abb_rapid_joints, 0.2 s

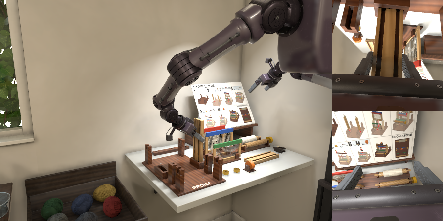R joints 3 21 -19 119 -13 -68 -146, 555 -138 367, 74 8 -67, 14 -99 3, 110. L joints 19 55 -42 69 -57 26 4, 439 282 160, 17 -74 -65, 97 22 0, 58. Torso joints 931. Base. Camera -598 747 537, 94 -28 -21, -28 -96 0
T_ROB_R: MoveAbsJ [3.3,21.3,-19.3,118.9,-13.0,-67.7,-146.3], vmax, fine, tool0;
T_ROB_R: g_MoveTo 110.0;
T_ROB_L: MoveAbsJ [18.6,55.4,-42.0,69.1,-56.7,26.0,3.8], vmax, fine, tool0;
T_ROB_L: g_MoveTo 57.7;
Set_torso [930.9];
Set_base [0.0,0.0,0.0];

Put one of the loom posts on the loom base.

T_ROB_L: MoveAbsJ [18.8,55.0,-42.3,68.3,-56.6,26.1,3.3], vmax, fine, tool0;
T_ROB_L: g_MoveTo 47.4;
